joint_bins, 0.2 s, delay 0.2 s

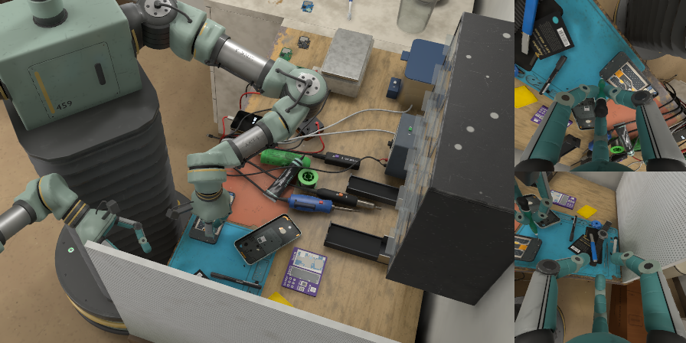R joints 78 31 -126 142 15 -94 -131, 411 -30 141, 71 50 -50, 49 -86 -15, 36, tips 0 -26 146, 23 13 147, -22 12 146. L joints 75 41 -92 123 107 -105 142, 392 162 98, 0 0 -100, -90 -44 0, 7, tips 0 14 146, 10 -5 147, -8 -4 146. Torso joints 376. Base. Camera 1015 -79 1259, -50 29 -82, 48 87 1

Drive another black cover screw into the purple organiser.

128 128 128 128 128 128 128 64 128 128 128 128 128 128 128 128 128 121 127 136 128 130 120 44 59 128 125 125 122 130 122 134 130 122 128 128 128 128
